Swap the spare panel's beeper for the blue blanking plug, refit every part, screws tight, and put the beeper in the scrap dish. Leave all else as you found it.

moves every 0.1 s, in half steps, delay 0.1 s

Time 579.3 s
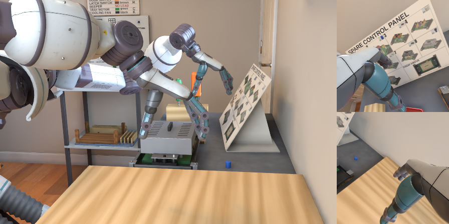C514 R501568475501600500600499502119t521486652i530630654m506630655e386496402 L544575631499600499400499497119t522514652i530370654m506370654e451575708

hold
R500496500 L500496500
R500488500e499498496 L500488500e502502493
R500476500e499494493 L500476500e502498487
R499466498e501482492 L500464500e503488485
R497458500e500470494 L500454500e501476486
R498448501e499462496 L498448501e501468486
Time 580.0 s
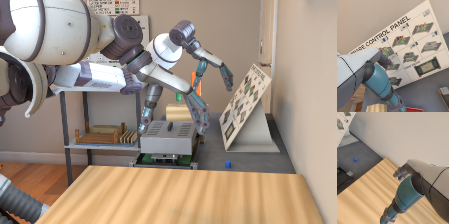C514 R501563475501600500600499502119t521486652i530630654m506630655e385494401 L544571631500600499400500497119t522514652i530370654m506370654e452574706

R500440500e499460498 L499440498502500499500e506464485
R502442499e497458500 L499442498e507464486
R500450500e497460500 L500448500e504464489
R500458500500500497500e499462498 L501458502500500500500e499466493
R501454502e497458500 L502454499e499462493
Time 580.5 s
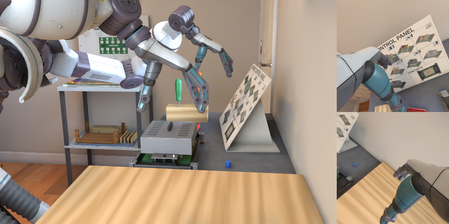C514 R501549475500600500600500502119t521486652i530630654m506630655e385484401 L544556631500600499400500497119t522514652i530370654m506370654e453565702

R500456500e500456500 L500456500e499462493
R500454500e500454500 L500454500e499460493
R500450500e500454500 L500450500e499458493
R500448500e498452501 L500448500e499456493
R500450500e498452501 L500450500e499458493
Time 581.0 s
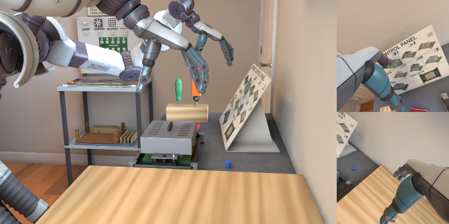C514 R501537475502600500600498502119t521486652i530630654m506630655e385473400 L544544631500600499400500497119t522514652i530370654m506370654e453555700

R500458500e498452501 L500456500e496460493
R500454500e498450501 L500454500e496460493
R500452500e498448501 L500452500e496458493
R500452500e497448503 L500450500e494456492
R500456500e500448503 L500456500e492458494
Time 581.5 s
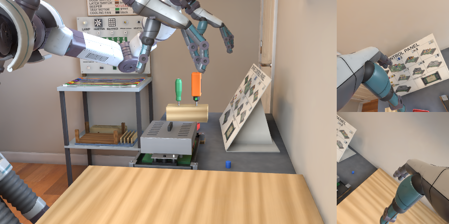C514 R501525475502600500600498502119t521486652i530630654m506630655e384460401 L544532631500600499400500497119t522514652i530370654m506370654e452544698

R500458500e498446504 L500456500e491460492
R500460500e498446504 L500460500e489462491
R500464500e501444504 L500466500e487464490
R500476500e504446505 L500480500e482470491
R500490500500500503500e505466503 L502494499e487486490
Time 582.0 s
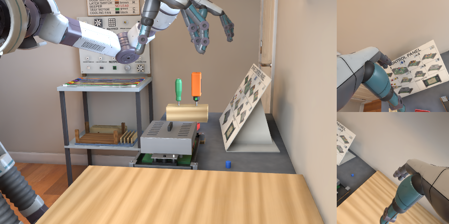C514 R501514475502600500600498502119t521486652i530630654m506630655e384446402 L544521631500600499400500497119t522514652i530370654m506370654e450534695

R502502499 L503506500e495502491
R502506499
R503498500 L502496499500500500500
hold
hold
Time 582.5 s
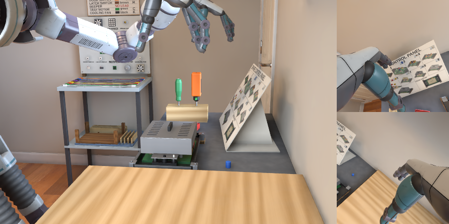C514 R501514475500600500600500502119t521486652i530630654m506630655e385441402 L545522631500600499400500497119t522514652i530370654m506370654e448533694

B498501499
B491506492
B478514481
B465523469
B456529461
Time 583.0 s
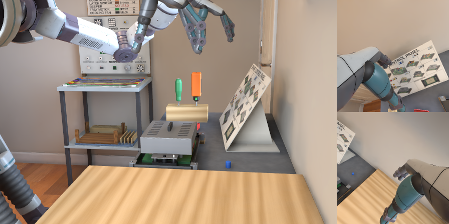C514 R497515473499600500600501500119t521486652i530630654m506630655e378441404 L544522628499600500400499499119t522514652i530370654m506370654e448532694

B451532458
B452532458
B458528463
L510506499 B468521471
B481512483
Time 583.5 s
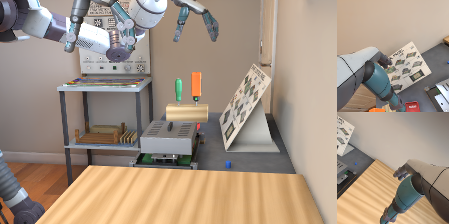C514 R457513471501600500599499486119t521486652i530630654m506630655e332441418 L525520618500600499401500514119t522514652i530370654m506370654e442532695

hold
hold
hold
hold
hold
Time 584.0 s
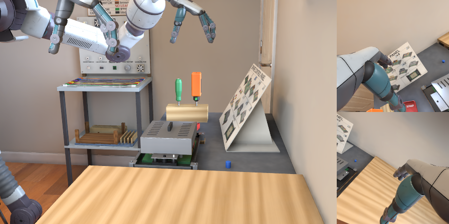C514 R451514470500600500599500483119t521486652i530630654m506630655e323441422 L524521615499600500401499516119t522514652i530370654m506370654e441532696

hold
hold
hold
hold
hold
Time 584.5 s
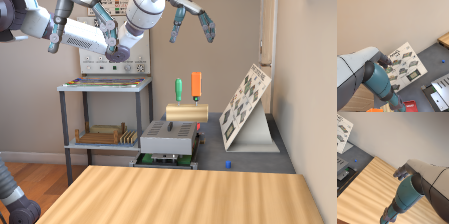C514 R450513471500600500599500483119t521486652i530630654m506630655e323441422 L523521616500600499401500516119t522514652i530370654m506370654e441532696

hold
hold
Ri502500500m501500500 L498500501
Ri503500500m502500500
Ri503500500m503500500
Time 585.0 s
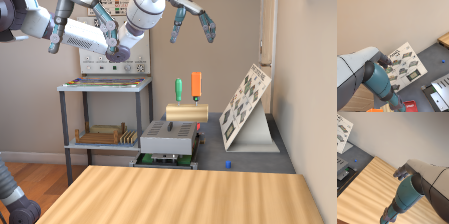C514 R451513471500600500599500483119t521486652i530630654m506630655e323441422 L523521616500600499401500516119t522514652i530370654m506370654e441532696

hold
R500500500
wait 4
Li502500500m501500500
Li503500500m502500500
Li503500500m503500500
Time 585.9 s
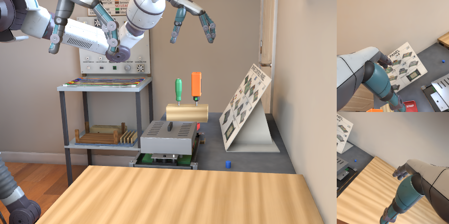C514 R451513471500600500599500483119t521486652i533629654m509630655e323441422 L523521616499600499401500516119t522514652i530370654m506370654e441532696

hold
hold
hold
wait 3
R499500496
R498502491500502500500
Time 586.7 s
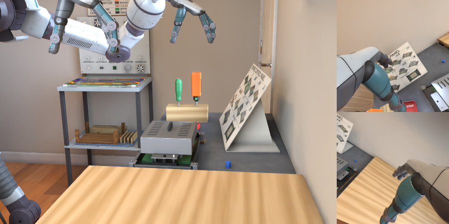C514 R451513471500600500599500483119t521486652i533629654m509630655e323441422 L523521616499600499401500516119t522514652i533371654m509370654e441532696

R497504484502504499500
R496504480502504499500
R495506475500504497500e483514496
R495506473500506497500
R495508470500506497500
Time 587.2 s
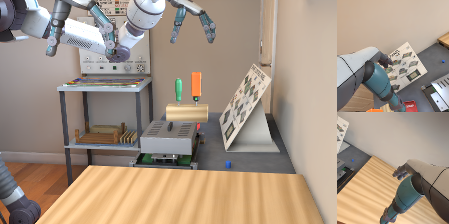C514 R450515466502600500598498480119t521486652i533629654m509630655e320445420 L523521616499600499401500516119t522514652i533371654m509370654e441532696

R493510467502508499500
R493514464502508499500
R493516464502508499500
R493520464503508497500
R493524464503508497500
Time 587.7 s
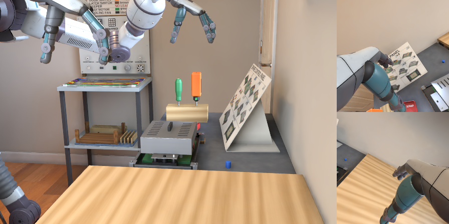C514 R448518457504600502596497473119t521486652i533629654m509630655e315452418 L523521616500600499401500516119t522514652i533371654m509370654e441533696

R494526465503506497500e484546490
R497528469502506499500e487550488
R498532473503506497500e490558488
R502536477503506497500e492558488
R504540480504506499500e498560488
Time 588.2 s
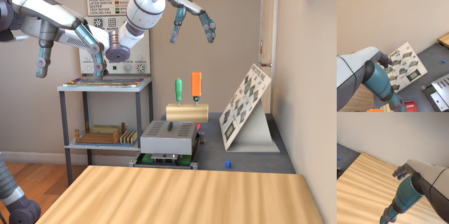C514 R447525449506600505595496468119t521486652i533629654m509630655e311465415 L523521616500600499401500516119t522514652i533371654m509370654e441532696

R507540486e507562489
R512540492503502500500e509562489
R516542500e512560490
R517542504502500499500e520560493
R521540509502500499500e522558492
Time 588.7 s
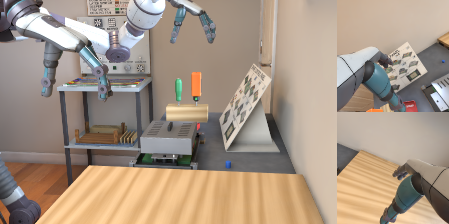C514 R450536447507599508594496465119t521486652i533629654m509630655e312480412 L523521616499600499401500516119t522514652i533371654m509370654e441533696

R524538516502498499500
R528538521
R529538525500496500500e543550498
R532534528500494500500e544544499
R534528531497494500500e547536500
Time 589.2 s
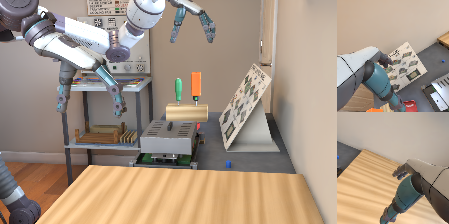C514 R457545452507599509594497467119t521486652i533629654m509630655e320494411 L523521616500600500401500516119t522514652i533371654m509370654e441532696

R531528534497494500500e545534501
R533524535497494500500e549528503
R533522535497494500500e547524502
R533516535496492498500e548516504
R530514535494492500500e545514504
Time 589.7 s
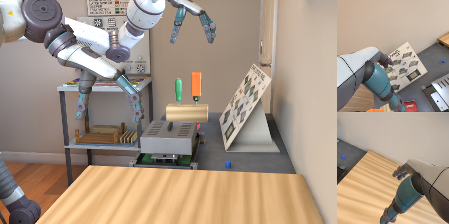C514 R465551460506600508596496473119t521486652i533629654m509630655e332502411 L523521616500600500401500516119t522514652i533371654m509370654e441532696

R530512535494492500500e546514505
R527510532494494500500e544508505
R525510529494494500500e538506505
R522506526496494498500e534506506
R519504523496494498500e531502505
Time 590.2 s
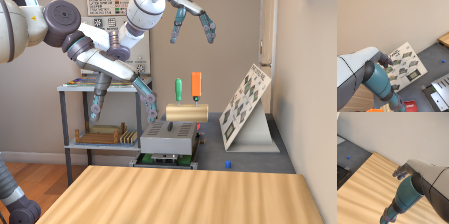C514 R473554468506600503598495479119t521486652i533629654m509630655e343505412 L523521616499600500401500516119t522514652i533371654m509370654e441533696

R518504521496496498500e531498505
R516504518494496500500e527496504
R512502514
R509500511497498500500
R506500508
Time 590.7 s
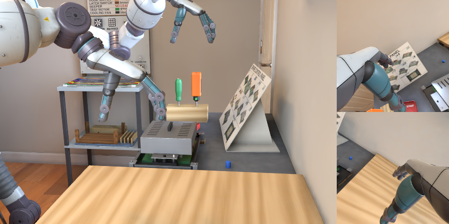C514 R477555473506600500598494483119t521486652i533629654m509630655e350505413 L523521616499600499401500516119t522514652i533371654m509370654e441532696

R504500505499498498500
hold
hold
R500502500i500499501 Li501501501
R500512500t500503501i500493501m500496500 Lt500497501i501507501m500504500
R498528501t500507501i500490501m500493500 Lt500493501i500510501m500507500
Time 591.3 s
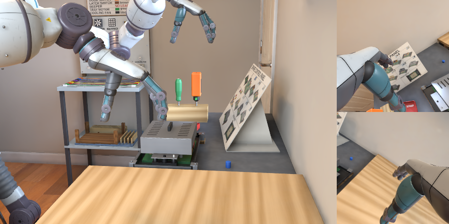C514 R477555474507600499598493484119t521486652i533630654m509630655e351506414 L523521616500600499401500516119t522514652i533370654m509370654e441532696

R498552501t500510501i501489500m500490500 Lt500490501i500511500m500510500
R500566500t500511501m500489500 Lt500489500m500511500
R499562498t500510500i501495499m500489500e500514503 Lt500489500i500505499m500511500
R500542500t500511500i500493500m500489500e501504502 Lt500489500i500507500m500511500
R498520501t500511500i500490500m500489500 Lt500489500i500510500m500511500
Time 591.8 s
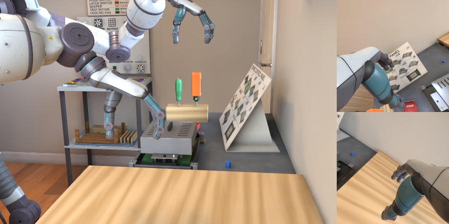C514 R477568474507600499598493484096t522499653i534616655m509617654e351509414 L523521616499600499401500516096t522500653i534384655m509384654e441533696

Rt500502500i499500500m500499500 Lt500494500i500510500m500505500
Rt500508500i500496500m500496500 Lt500495500i500504500m500505500
Rt500499500i500499500m500499500 Lt499500500i500499500m500501500
Rt500503500i500496500m500495500 Lt500491500i500503500m500505500
Rt500502500i500496500m500496500 Lt500499500i500502500m500501500
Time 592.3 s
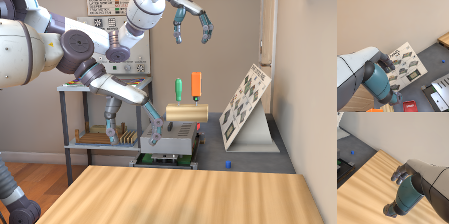C514 R477570474507600499598493484077t522510653i534608655m509608654e351509414 L523521616500600499401500516076t522490653i534394655m509394654e441532696

Rt500511500i500496500m500495500 Lt500495500m500503500
Rt501524498i499489500m500490499 Lt500502500m500501500
Rt500499500i500499500m500499500 L500504500501504502500t500501500
Rt500493500m500502500 L500510497505508503500
L500516497508514506500e504486505
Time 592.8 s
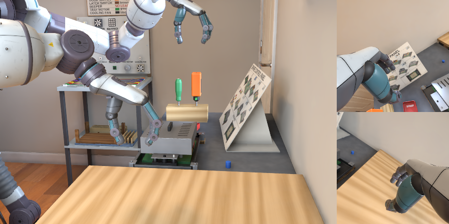C514 R477570474507600499598493484053t522525653i533599655m509599654e351509414 L523521616499600500402499517070t521487653i533396655m509397655e441532696

L500520497511520509500e505480506
L498526501513526512500e505476509
L497532503516530515500e505474509
L498536507516536518500e503470510
L498538510514540520500e503466510
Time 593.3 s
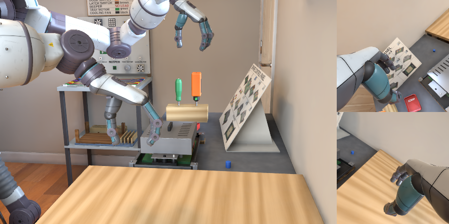C514 R477570474507600499598493484070t522513653i534603655m509603654e351509414 L522527616491599511407488535070t521487653i534396655m509397655e443528697

L497540515514544520500e503464513
R500502500 L498542523512546521500e503460516
L499540530509548523500e501458517
L501536536507548523500e501454517
L502536543504548523500e499454517
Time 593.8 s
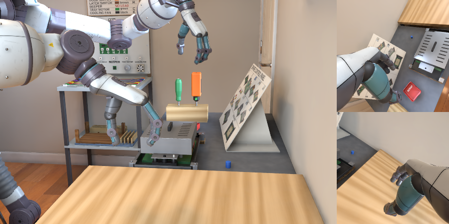C514 R477570474507600499598493484070t522513653i534603655m509603654e351509414 L521537621482594529432467565070t521487653i534396655m509397655e443518700

L503534550498546523500e496454520
L505528556494546521500e494452521
L508528562490544519500e493454522
L509522566487540516500e493456522
L511516569482536513500e490456522
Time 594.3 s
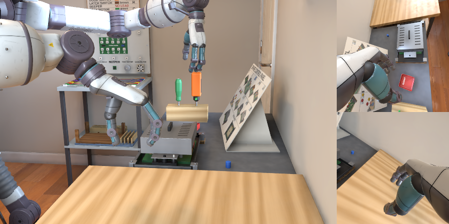C514 R477570474507600499598493484070t522513653i534603655m509603654e351509414 L522546634479591536471459586070t521487653i534396655m509397655e443506705

L513512571479534510500e487458522
L515506571478530505500e484458521
L515506571477526501500e486464520
L517502570477522498500e486466520
L517498570478518495500e487468519
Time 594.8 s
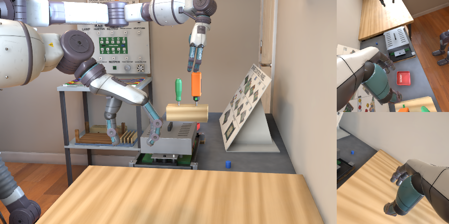C514 R477570474507600499598493484070t522513653i534603655m509603654e351509414 L526549652482595526500474597070t521487653i534396655m509397655e439496711

L517498567478516493500e486472517
L519492563478514490500e485474516
L515492558481510490500e486476514
L513496552484508490500e488482513
L513492544488506489500e489484512
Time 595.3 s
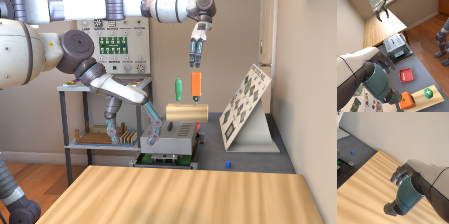C514 R477570474507600499598493484070t522513653i534603655m509603654e351509414 L531548668491599508512493599070t521487653i534396655m509397655e436489715

L513492537491504489500e492488509
L508494528494502492500e494492508
L506494519495502494500e494492505
L503498510
hold
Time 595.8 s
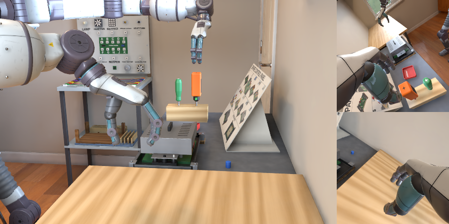C514 R477570474507600499598493484070t522513653i534603655m509603654e351509414 L534546676500600500516500599070t521487653i534396655m509397655e434486717

hold
L500502500
hold
L498506501
L497522503
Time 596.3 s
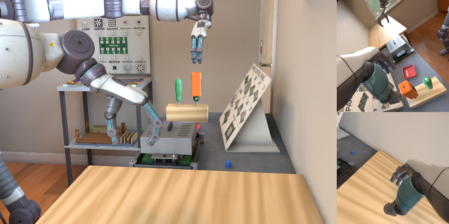C514 R477570474507600499598493484070t522513653i534603655m509603654e351509414 L534546677500600500516500599070t521487653i534396655m509397655e434486717

L495548507
L495580512500498500500e495528507
L493602514e497534505
L495604510e500538500
L498590504e503534495
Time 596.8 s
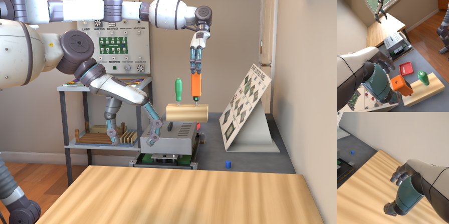C514 R477570474507600499598493484070t522513653i534603655m509603654e351509414 L533561679500600500515500599070t521487653i534396655m509397655e433491718

L500568500
L499546498
L499520498
L500506500
hold
